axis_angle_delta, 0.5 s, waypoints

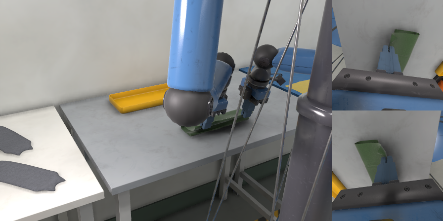R 270 -116 53, 26 -1 -97, -97 3 -26, 2. L 275 51 52, 26 -1 -97, 97 -3 26, 2. Base. Camera -506 643 574, 78 -44 -44, -49 -87 0

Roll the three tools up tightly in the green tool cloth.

right position: -0.1 -0.1 0.0; gripper: 4.4
left position: -0.2 0.0 0.0; rotation: 0.62 -0.79 0.01 0.1; gripper: 4.2
base: 0.0 0.0 0.0
